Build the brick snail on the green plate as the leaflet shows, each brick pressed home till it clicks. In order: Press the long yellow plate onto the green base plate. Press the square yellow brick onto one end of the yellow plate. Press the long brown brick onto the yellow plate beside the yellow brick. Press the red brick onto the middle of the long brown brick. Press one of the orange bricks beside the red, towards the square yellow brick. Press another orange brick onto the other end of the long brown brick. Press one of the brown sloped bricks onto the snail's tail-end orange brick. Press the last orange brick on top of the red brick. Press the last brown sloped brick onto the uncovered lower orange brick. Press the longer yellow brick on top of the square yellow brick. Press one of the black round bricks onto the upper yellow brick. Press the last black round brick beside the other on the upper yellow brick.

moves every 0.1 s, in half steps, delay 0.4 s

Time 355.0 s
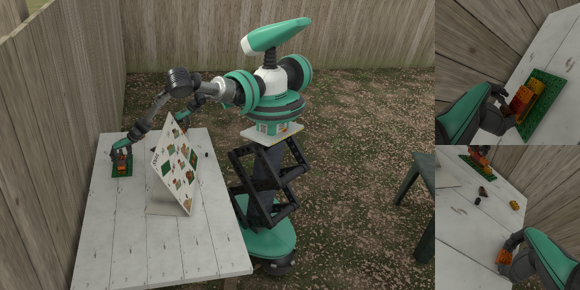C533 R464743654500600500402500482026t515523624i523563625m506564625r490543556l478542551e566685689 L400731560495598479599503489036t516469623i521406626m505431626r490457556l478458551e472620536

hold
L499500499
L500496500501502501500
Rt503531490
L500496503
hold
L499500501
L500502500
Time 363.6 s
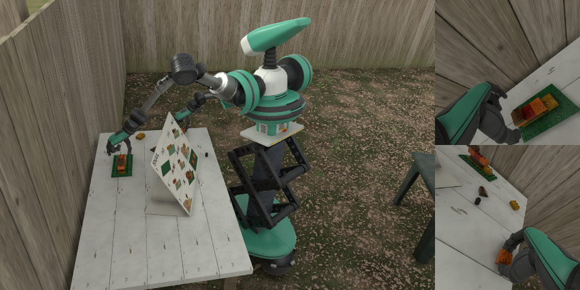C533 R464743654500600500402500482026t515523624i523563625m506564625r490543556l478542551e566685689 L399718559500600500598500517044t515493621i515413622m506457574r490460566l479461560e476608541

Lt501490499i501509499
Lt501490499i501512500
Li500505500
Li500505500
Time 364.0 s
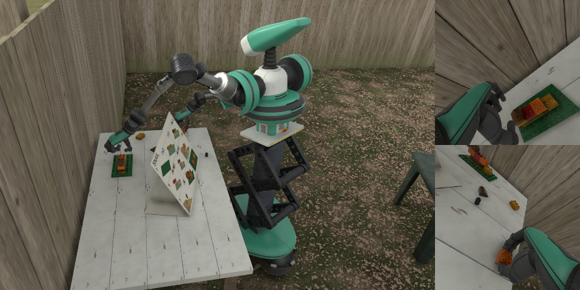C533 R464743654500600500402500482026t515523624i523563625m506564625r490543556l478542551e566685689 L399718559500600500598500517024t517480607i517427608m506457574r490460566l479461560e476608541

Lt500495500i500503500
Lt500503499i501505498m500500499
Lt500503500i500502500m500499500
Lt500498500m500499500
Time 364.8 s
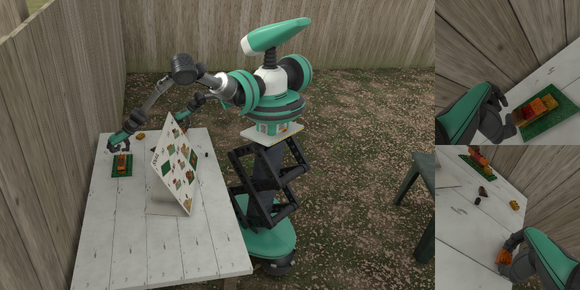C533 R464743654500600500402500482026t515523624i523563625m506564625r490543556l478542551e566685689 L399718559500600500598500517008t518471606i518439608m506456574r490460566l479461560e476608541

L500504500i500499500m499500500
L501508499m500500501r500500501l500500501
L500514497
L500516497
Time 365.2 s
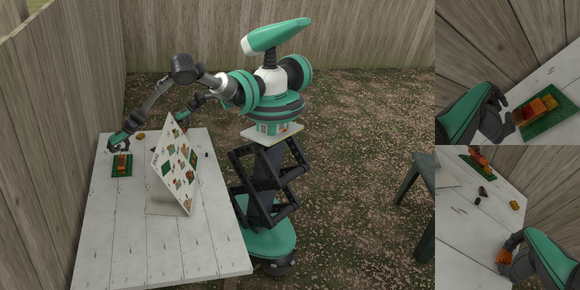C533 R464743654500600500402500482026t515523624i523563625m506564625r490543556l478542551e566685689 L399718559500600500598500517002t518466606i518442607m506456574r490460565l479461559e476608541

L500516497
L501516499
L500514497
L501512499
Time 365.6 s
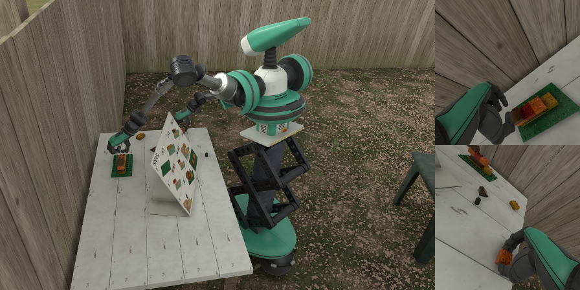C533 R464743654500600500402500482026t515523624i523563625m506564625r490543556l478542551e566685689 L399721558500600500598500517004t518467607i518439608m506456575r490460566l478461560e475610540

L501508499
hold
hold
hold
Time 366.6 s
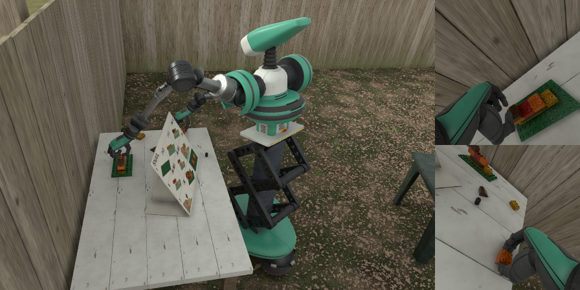C533 R464743654500600500402500482026t515523624i523563625m506564625r490543556l478542551e566685689 L399725558500600500598500517004t518467607i518439608m506456575r490460566l478461560e475614538

L500510500t500501500i500500501m500500501r500500501l500500501
L500510500t501497498i501504498m500500499r500500499l500500499
L500510497t500503503i499497503m500500502r500500501l500500501
L500510497501500499500i499497502m500500501
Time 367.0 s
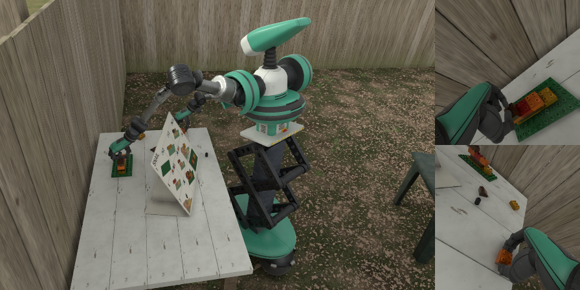C533 R464743654500600500402500482026t515523624i523563625m506564625r490543556l478542551e566685689 L399729558500600500598500518000t518462605i519444606m506456573r490460565l479461559e474617536

L501514496t499503503i498495504l500500501
L501518496t499503503
L503522494i498494504
Lt499504504
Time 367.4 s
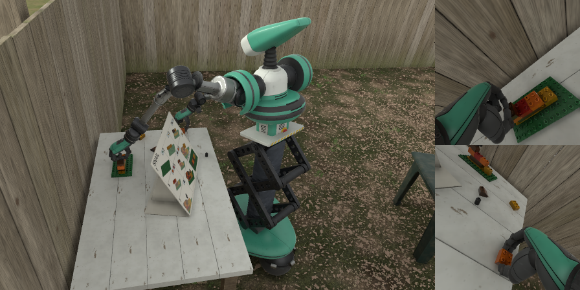C533 R464743654500600500402500482026t515523624i523563625m506564625r490543556l478542551e566685689 L399729558500600500598500518000t518461604i519446605m506457574r490460565l479461559e473618536

Li498493505
Lt499505504i498492505
Lt499506505i498492506
Li498491506
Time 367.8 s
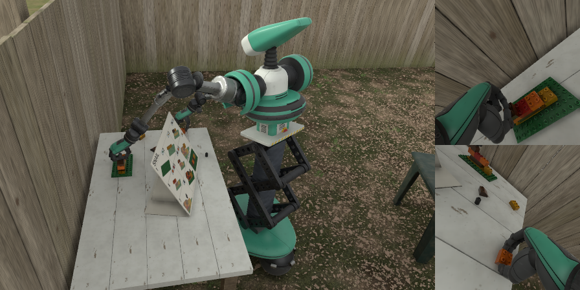C533 R464743654500600500402500482026t515523624i523563625m506564625r490543556l478542551e566685689 L399730557499600500598501517000t518461604i519446605m506457574r490460566l479461559e473619535

L503522497
Lt499507505i498490506
Li497490507
hold
Lt499507505
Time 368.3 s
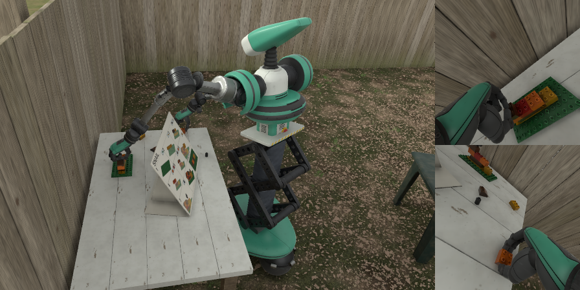C533 R464743654500600500402500482026t515523624i523563625m506564625r490543556l478542551e566685689 L399729557499600501598501517000t518461605i519445606m506457574r490460566l479461559e474619535

L503526497
L504528496t500507504
L504530496i498490506
L503532494t500508505
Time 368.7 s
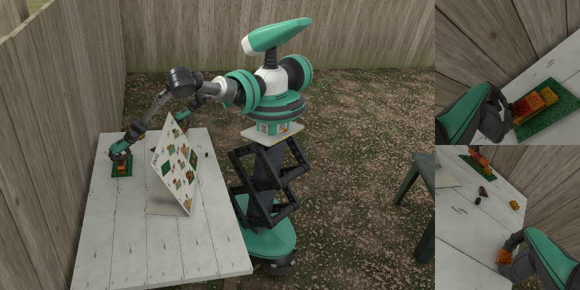C533 R464743654500600500402500482026t515523624i523563625m506564625r490543556l478542551e566685689 L399729557499600501598501517000t517462606i519444607m506457574r490460566l479461559e474619535

Li497490507
hold
Li497489507
Ri498481493m499491497
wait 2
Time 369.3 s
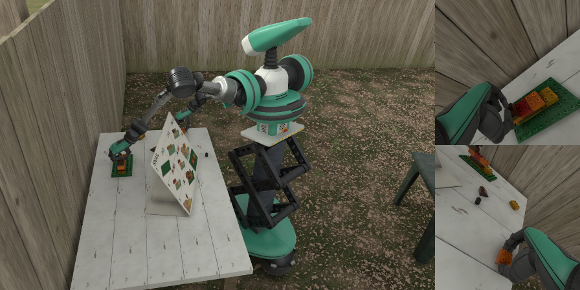C533 R465743654500600500402500482026t515523624i523563625m506564625r490543556l478542551e566685689 L399729557498600501598501517000t517463606i519444607m506457574r490460566l479461559e474619535

R496486499 L504510496499498496500i497488507
R501468499 L504490496
R521450501500496500500 L501478496e504468516
R552442504500490500500 L501468496t500499499i498495503e506464520
R586440506500484500500 L503454491500506500500t500495496i501507496e513456518
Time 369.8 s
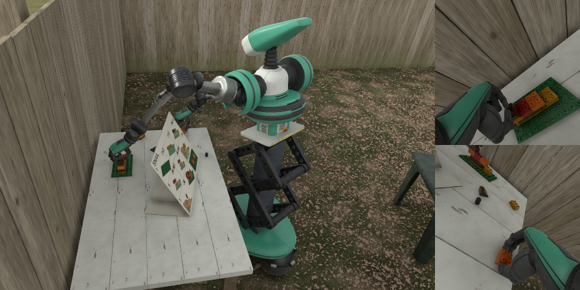C533 R464742654500600500402500482026t515523624i524563625m506565626r490543556l478542551e566685689 L399729557499600501598501518000t517465608i518442609m506457574r490460566l479461559e474618535

R612448509501478499500 L504446476500514500500t500494496i502510494e520452520
R622454508501476499500e588482567 L500442449500530500500
R623460506500476497500e594478559 L498444425500544500500t500497498i501504497
R617462506500476497500e591476547 L499446415500550500500t500499499
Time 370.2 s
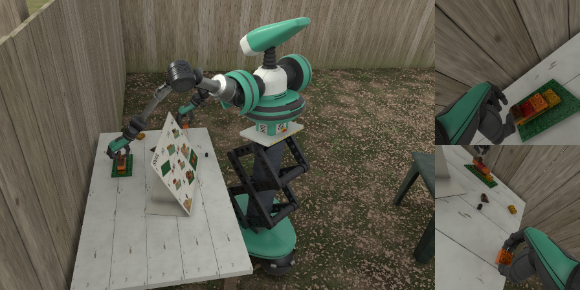C533 R474731654499600500403499476026t515523624i524563625m506565626r490543556l478542551e574683698 L399723556500600500599500517008t517468609i516434613m506457574r490460566l479461559e475611539

R606464506499478499500 L501452417501548499500
R591472505499482499500 L502462429501542499500i500501500
R574478505500486497500 L501470445500534500500
R552484504500488497500 L500480463500524500500
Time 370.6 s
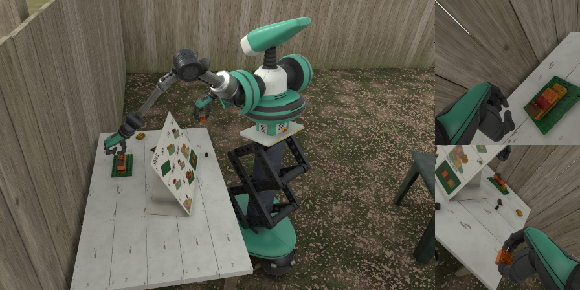C533 R499722656499600501408499460026t515523624i524563625m506565626r490543556l478542551e593679710 L399711542499600500599501489000t517463606i518442608m506457574r490460566l479461559e481602541

R533490501 L500488475501514499500
R516496501499496499500 L500494489
L500498497499502499500
hold
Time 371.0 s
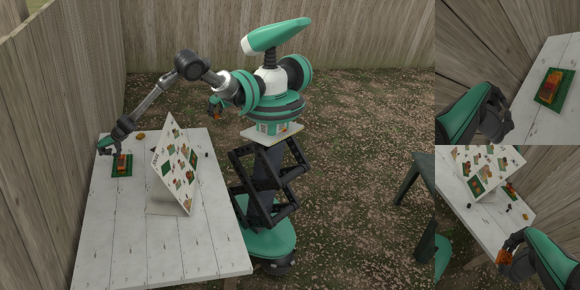C533 R515716657499600501413499451026t515523624i524563625m506565626r490543556l478542551e606675715 L399704530499600500593501464000t517463606i518443608m506457574r490460566l479461559e481603539

R500500500500500497500
hold
hold
hold
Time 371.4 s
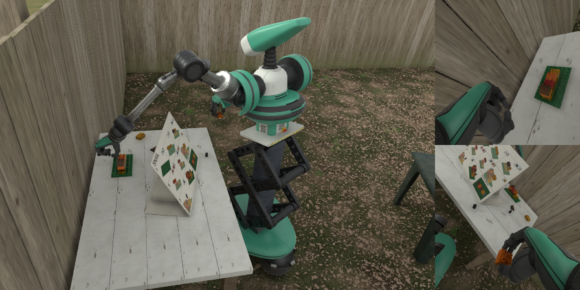C533 R517716657499600500414500449026t515523624i524563625m506565626r490543556l478542551e608675715 L399704528500600500592500461000t517463606i518443608m506457574r490460566l479461559e481603539

hold
R503498500
R504498501
hold
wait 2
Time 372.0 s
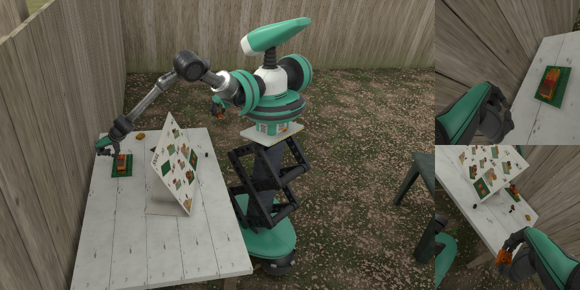C533 R517716657501600500414501449026t515523624i524563625m506565626r490543556l478542551e607675715 L399704528500600500592500461000t517463606i518443608m506457574r490460566l479461559e481603539

B500500502
Rt505531490i497480492m500490496 B500500506
B500500513
B500500520
B500500528
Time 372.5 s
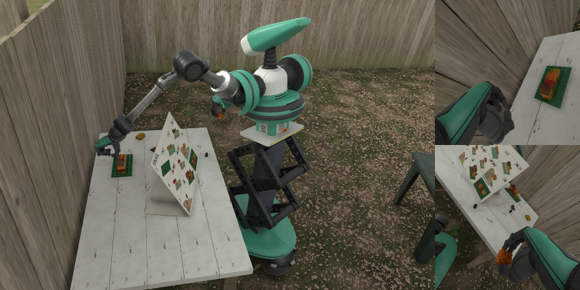C533 R517716657501600500414501449026t515523624i524563625m506565626r490543556l478542551e608674715 L399704528500600500592500461000t517463606i518443608m506457574r490460566l479461559e481603539

B500500534
B500500541
B500500547
B501500553
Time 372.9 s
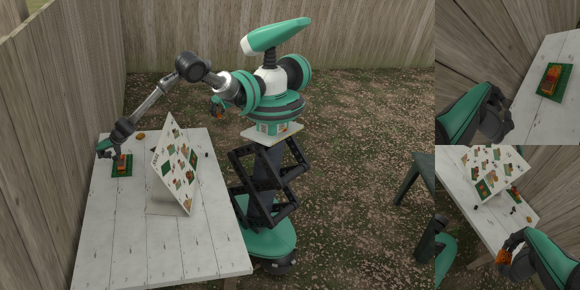C533 R515716654501600500416500446026t515523624i524563625m506565626r490543556l478542551e601674717 L403704521500600500594500465000t517463606i518443608m506457574r490460566l479461559e485603534

B501500558
B501500564
B500499569
L502500499 B500499573
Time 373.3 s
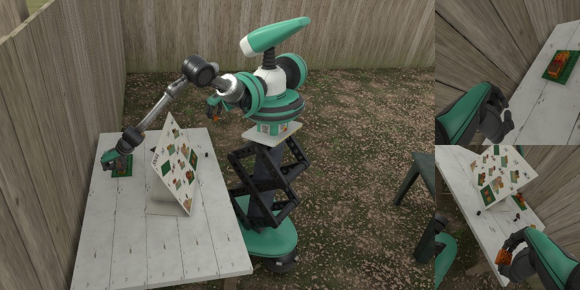C533 R509716646501600500424501435026t515523624i524563625m506565626r490543556l478542551e586674719 L414704499500600500597500477000t517463606i518443608m506457574r490460566l479461559e495603522

B500500576
B501500579
B501500582
B501500584
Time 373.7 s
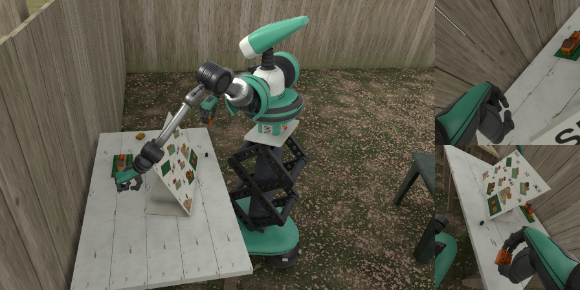C533 R501716632501600500437501422026t515523624i524563625m506565626r490543556l478542551e562674718 L437704470500600500600500496000t517463606i518443608m506457574r490460566l479461559e512603507

B500500586
B500499587
B500499587
B501500587
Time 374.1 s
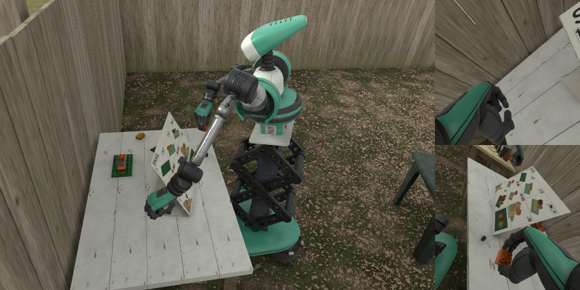C533 R496716613501600500457501410026t515523624i524563625m506565626r490543556l478542551e535674711 L472704440500600500598500520000t517463606i518443608m506457574r490460566l479461559e537603494

B501500586
B501500585
B500500582
B500500580
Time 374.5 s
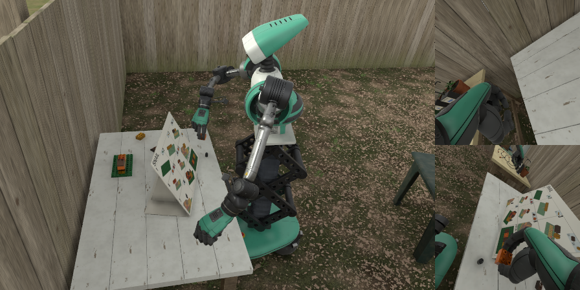C533 R497716592500600501482501402026t515523624i524563625m506565626r490543556l478542551e509674697 L516704419500600500590500544000t517463606i518443608m506457574r490460566l479461559e566603487

B500499577
B501499573
B501500568
B501500564
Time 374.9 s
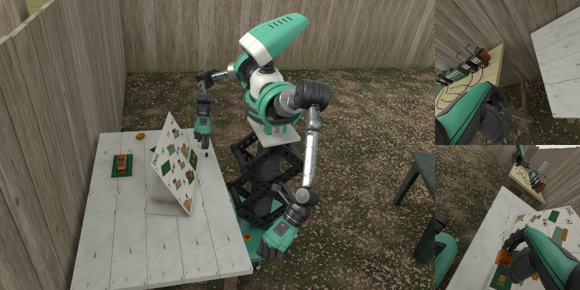C533 R501716572500600501506501400026t515523624i524563625m506565626r490543556l478542551e488674677 L563704409500600500576500565000t517463606i518443608m506457574r490460566l479461559e594603487

B500500559
B500500554
B500500547
B500500541
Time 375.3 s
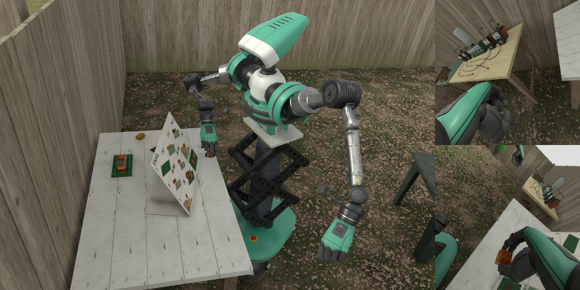C533 R509716557500600501527501404026t515523624i524563625m506565626r490543556l478542551e474674657 L604704410500600500561500579000t517463606i518443608m506457574r490460566l479461559e617603493

B500500535
B501500528
B501499521
B500500514
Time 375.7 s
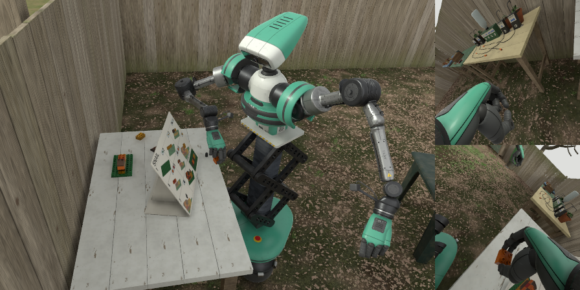C533 R517716547500600501542501409026t515523624i524563625m506565626r490543556l478542551e468674642 L633704416500600500548500588000t517463606i518443608m506457574r490460566l479461559e632603500

B500500507
hold
hold
hold
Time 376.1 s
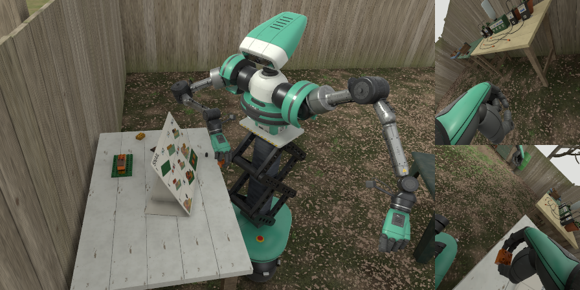C533 R521716542500600501548501413026t515523624i524563625m506565626r490543556l478542551e465674634 L647704421500600500541500591000t517463606i518443608m506457574r490460566l479461559e639603503

hold
hold
R500482500
R497464503
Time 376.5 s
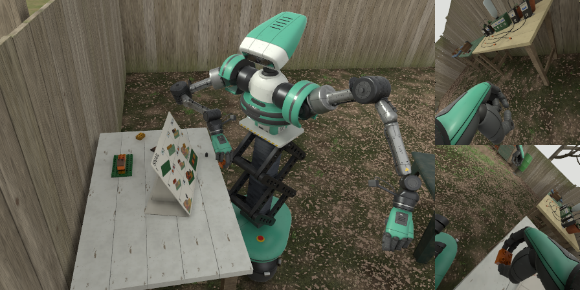C533 R521716542500600501549501413026t515523624i524563625m506565626r490543556l478542551e465674634 L648704421500600500541500591000t517463606i518443608m506457574r490460566l479461559e639603503

R486440512500502500500
R471424522500506500500
R453408535500510500500
R439404547500512500500
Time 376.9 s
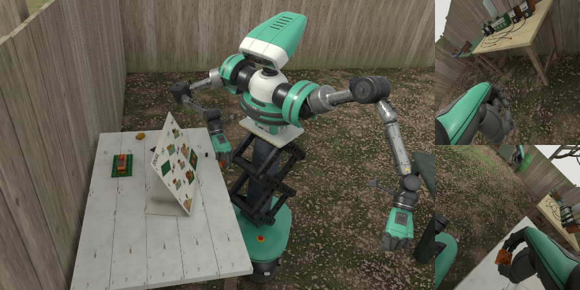C533 R521713542500600501549501413026t515523624i524563625m506565626r490543556l478542551e464673634 L648704421500600500541500591000t517463606i518443608m506457574r490460566l479461559e639603503

R429404554500512500500
R427404554501514499500
R425404556501514499500
R425404556501514499500e510448568
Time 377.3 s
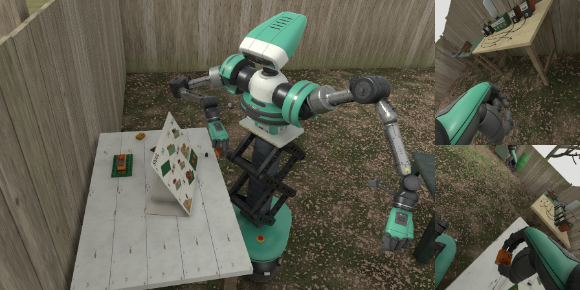C533 R514697548500600500544500410026t515523624i524563625m506565626r490543556l478542551e462664642 L648704421500600500541500591000t517463606i518443608m506457574r490460566l479461559e639603503

R425404556500514500500
R425404556501514501500
R421408555503516500500
R414414550501522499500
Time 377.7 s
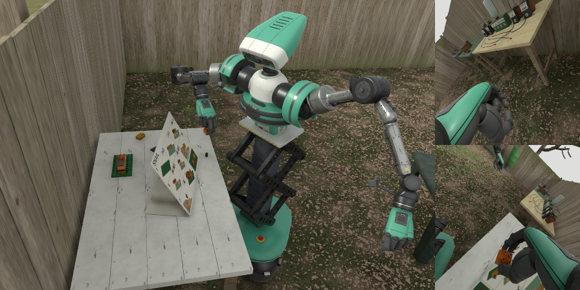C533 R499677559500600500535500406026t515523624i524563625m506565626r490543556l478542551e463654658 L648704421500600500541500591000t517463606i518443608m506457574r490460566l479461559e639603503

R399432545500532500500
R387454541500540500500
R375476536500548500500
R371492529500556500500
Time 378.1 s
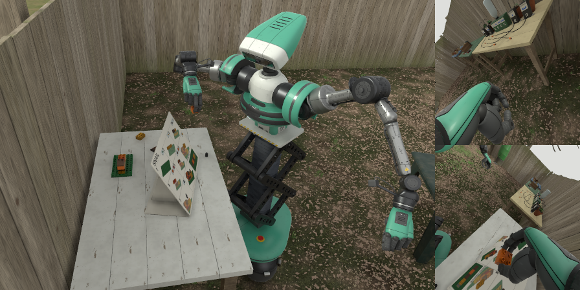C533 R483657570500600500524500403026t515523624i524563625m506565626r490543556l478542551e466647668 L648704422500600500541500591000t517463606i518443608m506457574r490460566l479461559e639603503

R370508521503558500500
R374522513501560501500
R385546499500560500500e497504494
R396570487499560501500e497508494
